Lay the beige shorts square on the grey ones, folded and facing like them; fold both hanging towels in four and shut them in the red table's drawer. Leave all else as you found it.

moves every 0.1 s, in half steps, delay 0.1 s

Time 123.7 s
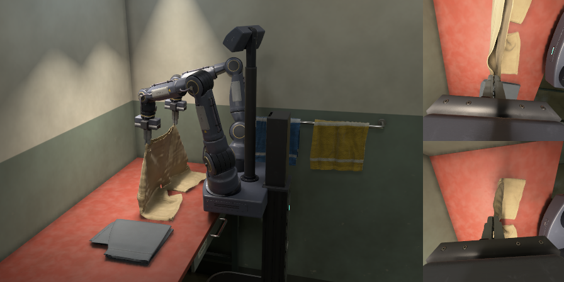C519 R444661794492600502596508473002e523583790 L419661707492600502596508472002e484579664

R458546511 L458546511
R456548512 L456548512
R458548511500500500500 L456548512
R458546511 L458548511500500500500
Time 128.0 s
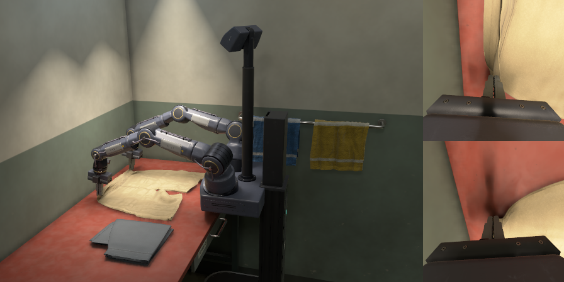C519 R373733814487599504595514473002e450646797 L348733727487599504595514473002e422645698

hold
hold
L510492497499500503500
hold
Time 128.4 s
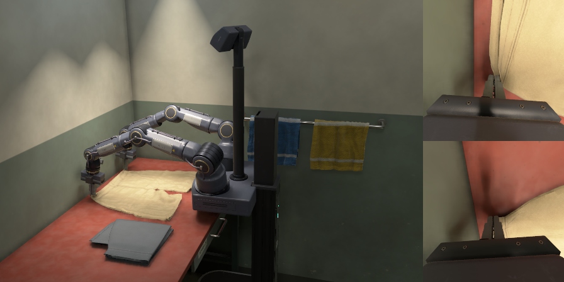C519 R368732814486599504595514473002e448644798 L344732728487599504595514473002e420643699

hold
hold
hold
hold
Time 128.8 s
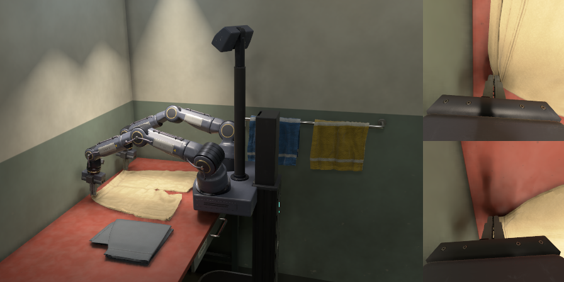C519 R368733814487599504595514473002e448645797 L344733728487599504595514473002e420644699

R507502500499500498500 L504502500499500498500
R511506503 L507506500
R514508503500500496500 L509510499500502496500
R514506503500500496500 L509506499500502496500
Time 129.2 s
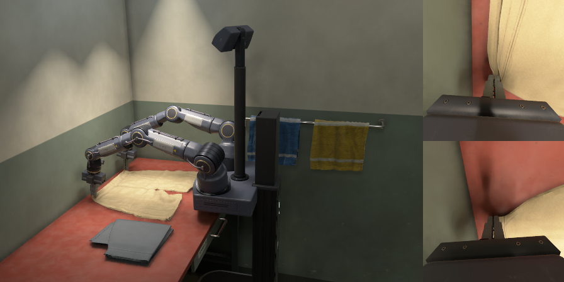C519 R369734815488599503595512473002e448645798 L345734728488599503595513473002e419645699

hold
hold
L503500498
hold
hold
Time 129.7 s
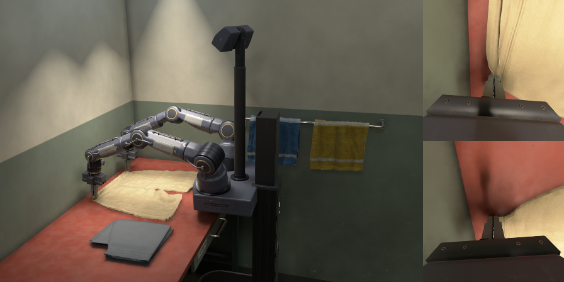C519 R370735815490599503596511473002e448646798 L345735728490599503596511472002e419646699

hold
R503498498500500500510 L503498498500500500510
R503498498500500500508 L503498498500500500508
hold
L502498499
hold
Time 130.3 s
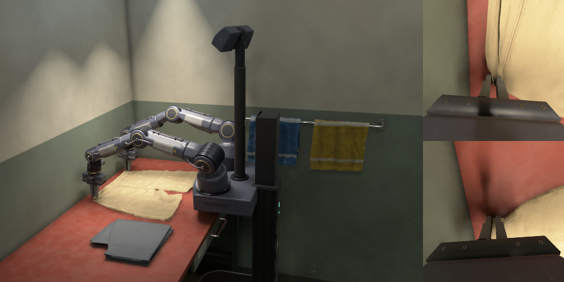C519 R370735815490599503596511473012e448646798 L345735728490599503596511472009e419646699

hold
hold
hold
R502496499500500500510 L503498498500500500510
hold
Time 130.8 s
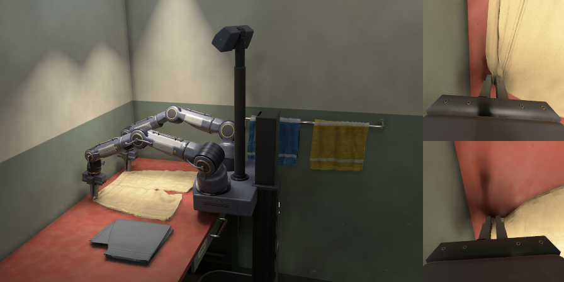C519 R370735815490599503596511473010e448646798 L345735728490599503596511472009e419646699

L502496499
hold
hold
hold
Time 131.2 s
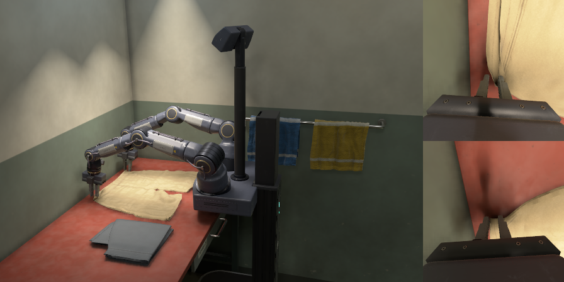C519 R370735815490599503596511473020e448646798 L345734728490599503596511472019e419646699

R503498498500500500510 L503498498500500500510
R503496498
hold
hold
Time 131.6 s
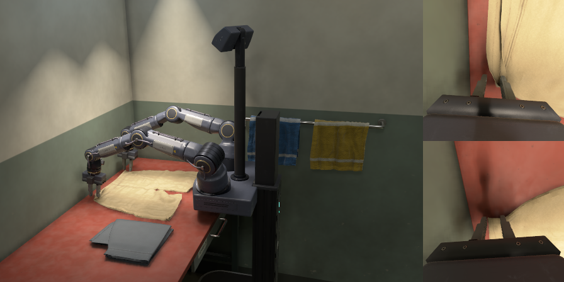C519 R370734815490599503596510473030e448646798 L345734728490599503596510472029e419646699

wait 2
R503482501501500502503 L502482496501500502503
R503466501501502502506 L502464496501500502506
R503448501 L502448496499502503500
R506442499500504500506 L501446495499504503508
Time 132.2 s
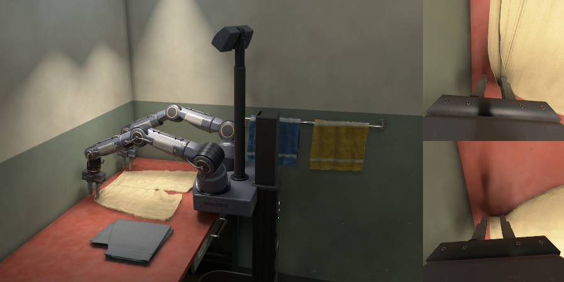C519 R370730815489599503595511472036e449641798 L345730728489599503595511472029e420641699

R513442499499508498500 L504450495499510503500
R523448496498512497500 L509460492499516503500
R534452491497514495500 L514468492498520501500
R546454487496514493505 L518470491498520501505
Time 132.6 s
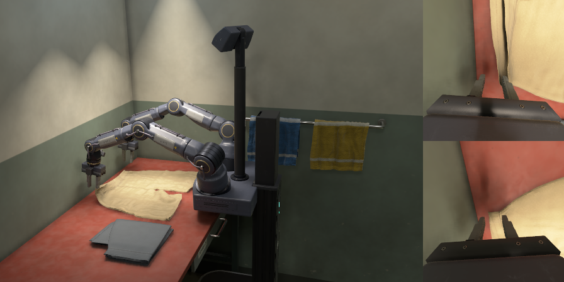C519 R373718815491600503594510466038e452631799 L346720727487599504592513464037e422632697

R557456482498516492500 L524474490497520502500
R567460479498516492500 L529474490497520502500
R577466477496514493500 L531480489498520501500
R581472475497514495503 L531486489498518501503
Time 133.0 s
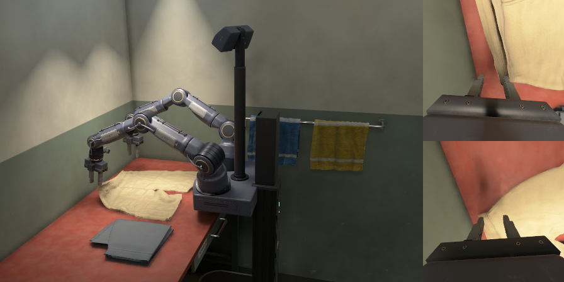C519 R386710811496600501589504455043e461617799 L351715725487599504586513450042e426623695

R570480477499512494500 L529492490498516501500
R553488483499508494500 L523494491498512501500
R532494490 L513498495
hold
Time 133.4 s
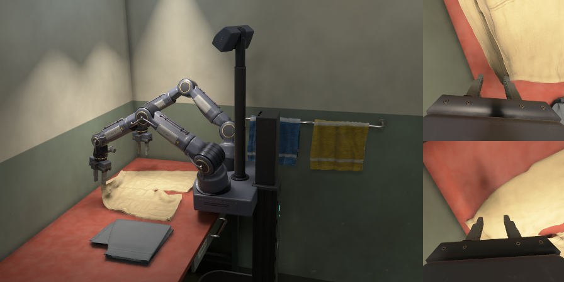C519 R399706808500600500586500449046e467608799 L356714724486599504580513441045e428618694

hold
hold
hold
L491506501500504500500
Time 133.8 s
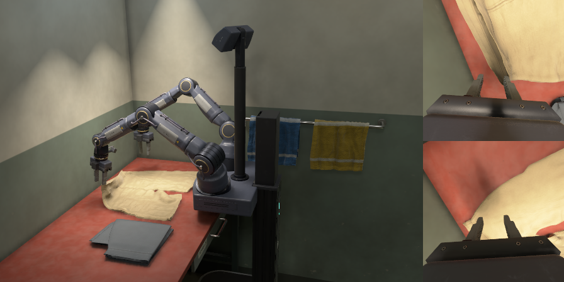C519 R399706807500600500586500449046e467608799 L356714724486599504580513441045e428618694

L481514507500508500495
L470522513498512501500
L466524521498514501491
L470518525498516501500
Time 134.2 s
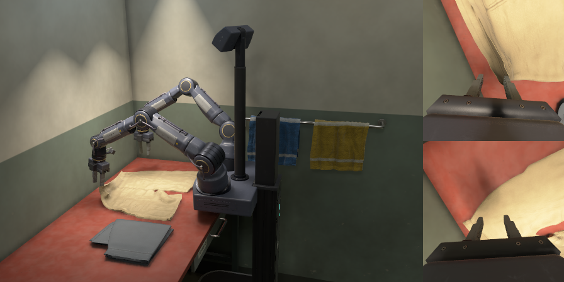C519 R399706807500600500586500449046e467608799 L351717726487599504576513436045e424627695

L479512527498516501489
L487502533497520502500
L495494538498524504500
L502486538496528505500
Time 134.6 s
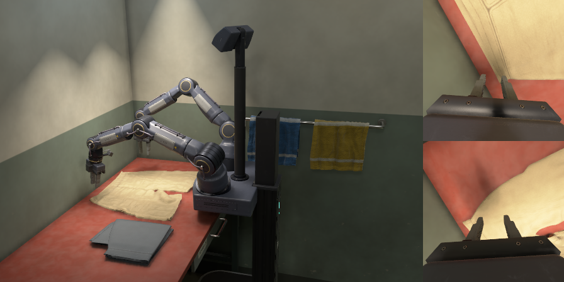C519 R399706807500600500586500449046e467608799 L347720733487599504566512426034e422635699

L505478532496530505500
L505472520497530507500
L506464510498528508504
L513458506497526507500
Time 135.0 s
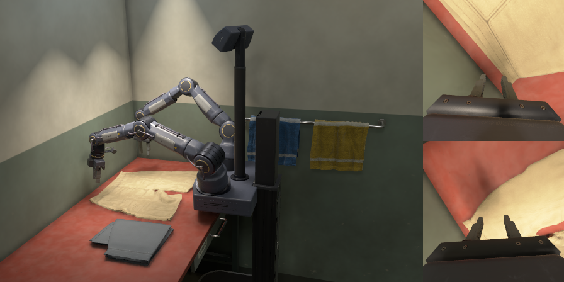C519 R399706807500600500586500449046e467608799 L347715739483598504548512413034e424632701

L516452504497524507505
L514456501498520504500
L512466500499514503500
L508484498
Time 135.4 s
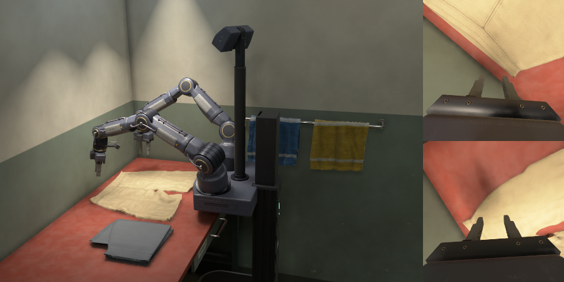C519 R400706807500600500586500449046e467608799 L349706740480598506533512406039e427624699

L503492498
L501498497500500500500
hold
hold
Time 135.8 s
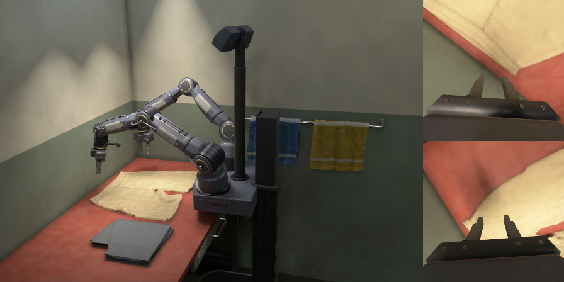C519 R399706807500600500586500449046e467608799 L350705740480598506531512406039e427624699

hold
R513500483500506500500 L502504492498504501500
R524502467500512500500 L502508487498508504500
R535504446501518502500 L501512478499512505500
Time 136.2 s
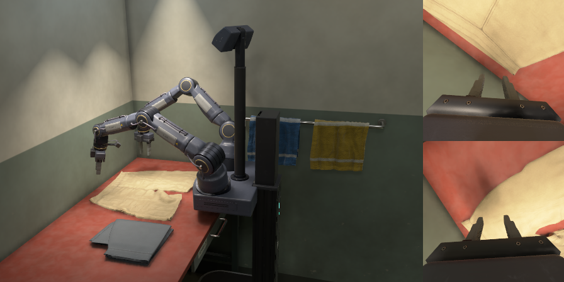C519 R402707804500600500584500445046e468606798 L350706739479598505529511405039e427623699

R546506433501524502500 L499516475499516505503
R550506428500526500500 L499518470496518505500
R550508428499526498500 L500520472496518505500
R551508425500526500500 L498518473497518507500
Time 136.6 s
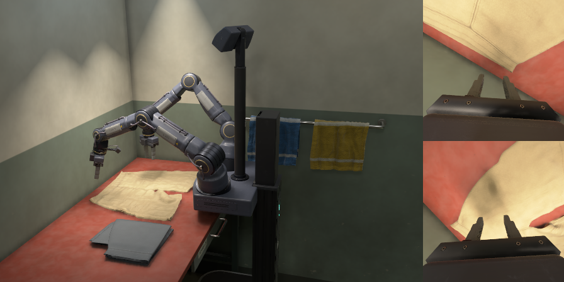C519 R412709790500600500572500431046e472599791 L349710733476597506516510402042e427621695

R550506428500526500500 L498518473497516507500
R552506427500526500500 L500518472497516507500
R550508428500526500500 L500520472497518507500
R551508425500526500500 L498518473497518507500
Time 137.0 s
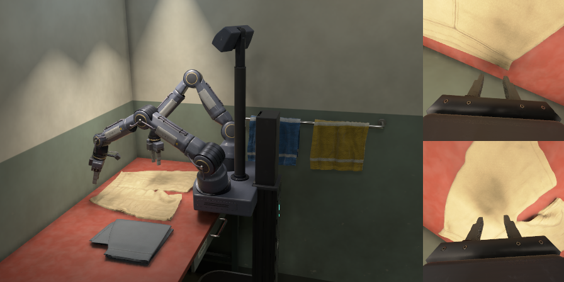C519 R422710774499600500557501418046e475594783 L348714728473596507503508400042e426620691

R552508427499526498500 L497518472496518505503
R552508427499526498500 L498518473496518505500
R552508427500528500500 L501520474497516507500
R551506425500528500500 L501520474497516507500
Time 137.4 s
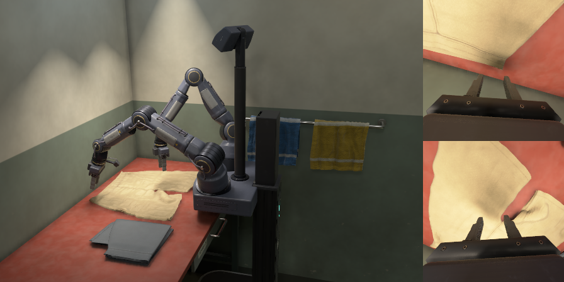C519 R432712759500600500540500408046e477590773 L348719722470595508490505401045e424620687

R551506430500526500500 L499518475497518507500
R541506443498520501500 L498514478496514505500
R529506459498514501500 L500510484498510504500
R517502478499508498500
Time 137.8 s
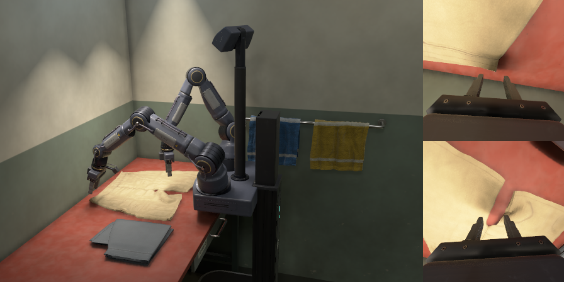C519 R441714746499600500525500403046e479588763 L347722717467594509479503402045e423620684

hold
R503498501500500500500
hold
hold
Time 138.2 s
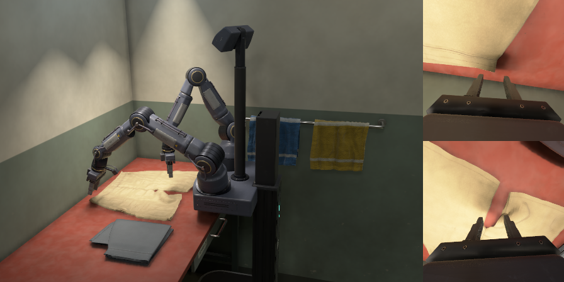C519 R442714746500600500524500403046e479588763 L347723717467594510479503402045e423620684

hold
hold
hold
L501498502
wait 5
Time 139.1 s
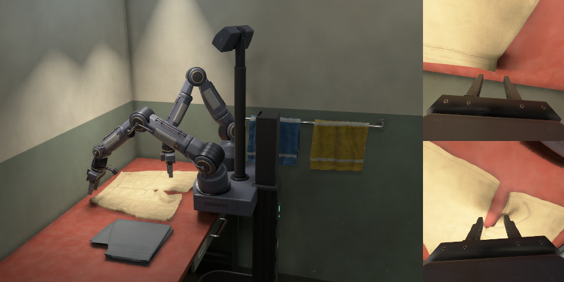C519 R442714746500600500524500403046e479588763 L347723717467594510479503402045e423621684

L502498499 B499502498
B499503497
L501498497500498500500 B499503497
L501498497 B499504496
L502498499500498500500 B498505495
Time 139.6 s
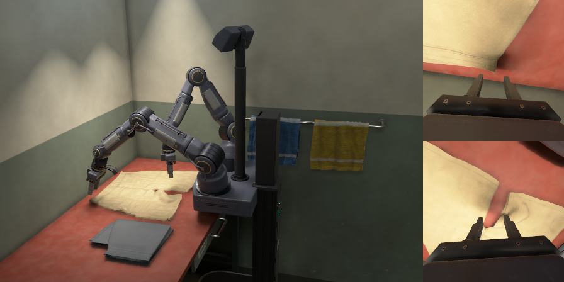C519 R442714745500600500524500403046e480588762 L347723717467594510479503402045e423621684

L501498497 B498506494
L500498496500498500500 B497506494
L500498496500496500500 B497507493
L500498496 B497507492
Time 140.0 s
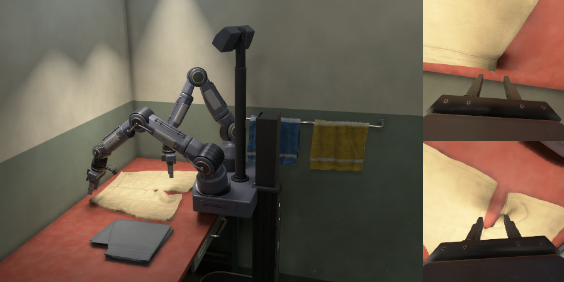C519 R443714744500600500522500402046e481588760 L347723717467594510478503402045e423621683

L500498496500496500500 B497508491
L499500494500496500500 B497509491
L500498496498496501500 B496510490
L499498494498496501500 B496511489
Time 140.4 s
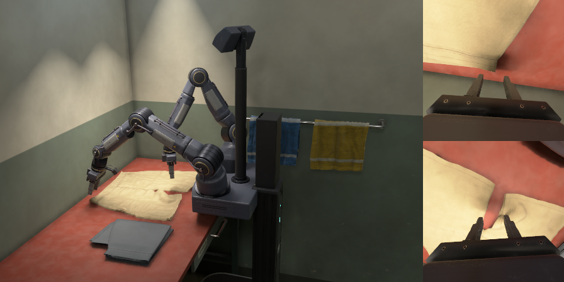C519 R444714742500600500519500402046e483588757 L347723717467594510479503402045e422621682

L500498496500496500500 B496511488
L497498495501494502500 B496512488
L497498495500494500500 B495512488
L499498494500496500500 B495513487
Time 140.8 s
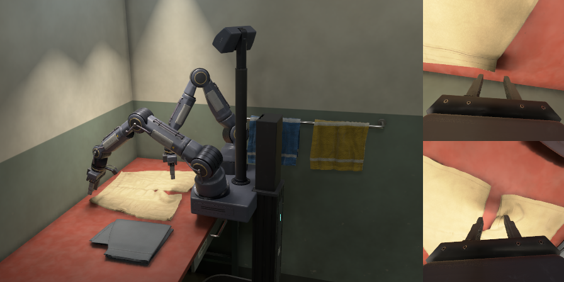C519 R446714740500600500516500401046e485588753 L347723717467594509479502402045e422621681

L498498492500494500500 B495513486
L499498494500494500500 B495514486
L499498494500494500500 B495514485
L498498492500494500500 B495515485
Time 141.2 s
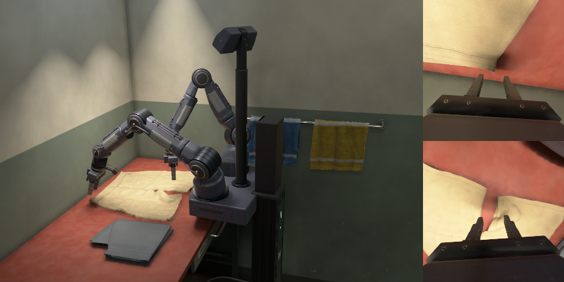C519 R447714737500600500512500401046e487588749 L347722717467594509479502402045e421621679

L497498495500494500500 B494515485
L498500492500494500500 B494515484
L498498492501494502500 B494515484
L498498492501494502500 B494517483
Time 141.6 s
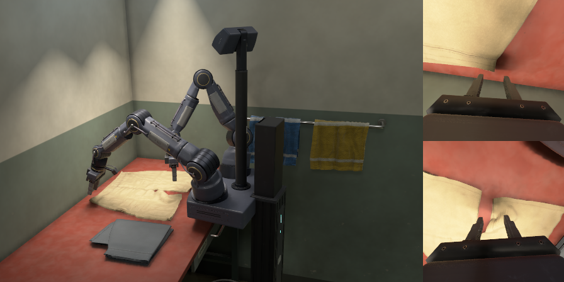C519 R449714734500600500507500400046e489588743 L347723717467594509479502402045e420622677

L497498490500494500500 B494516484
L498498492500494500500 B494517483
L498500492500492500500 B494516483
L498498492500492500500 B494516483
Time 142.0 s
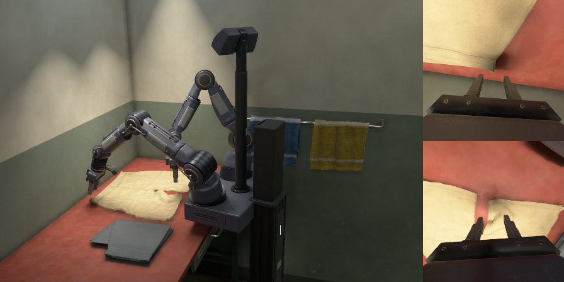C519 R451714730500600500502500400046e492588737 L347723717467594510478503402045e419622675

L496498493500494500500 B494517483
L496498493500494500500 B494517483
L497498490500492500500 B494517483
L498498492500492500500 B494517483
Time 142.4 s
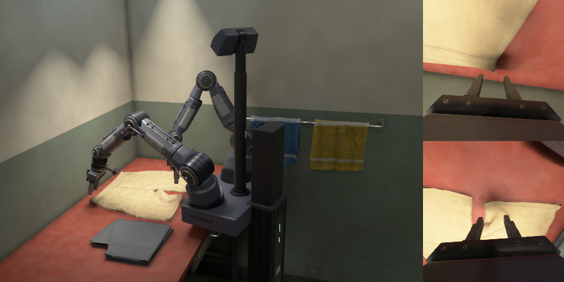C519 R453714726500600500497500400046e493588731 L347723717467594510479503402045e418622673

L498496492500494500500 B494516483
L495498491500494500500 B494516483
L496498493500494500500 B494516483
L498498492500494500500 B494517483
